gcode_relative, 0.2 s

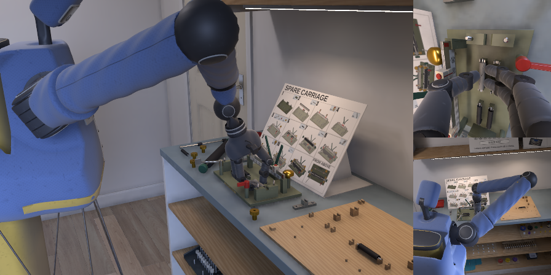R 654 -189 39, 35 8 -93, -91 -18 -36, 8, tips 0 -16 177, 15 14 178, -15 15 178. Base. Camera 323 -1454 597, 13 94 -30, 99 -15 -5

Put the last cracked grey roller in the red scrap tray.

G91 G1 X-0.3 Y-0.2 Z0.4 A0.0 B0.0 C0.0 S0.0
